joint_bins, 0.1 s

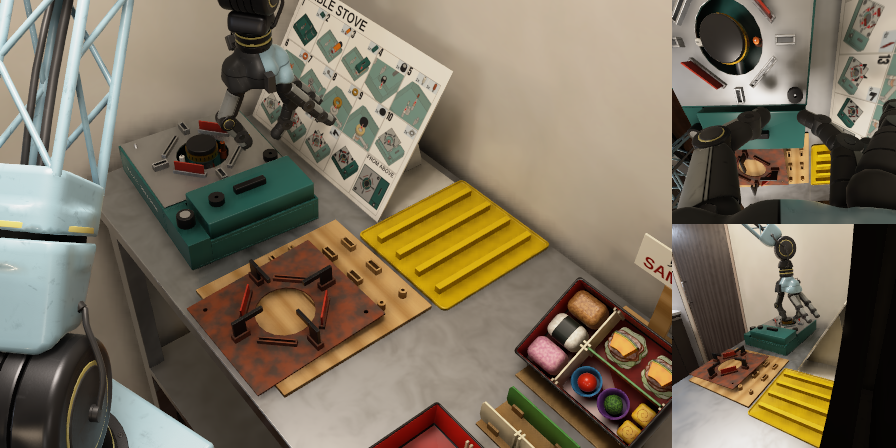R joints -28 45 -8 89 7 47 45, 751 283 144, 0 -1 -100, 88 -47 1, 36, tips 0 -31 175, 30 124 157, 0 28 178, -30 120 161. Torso joints 589. Camera -116 -457 969, 61 41 -68, 56 -83 1

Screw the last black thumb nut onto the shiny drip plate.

131 125 135 133 121 125 106 61 128 128 128 128 128 128 128 128 128 128 128 128 128
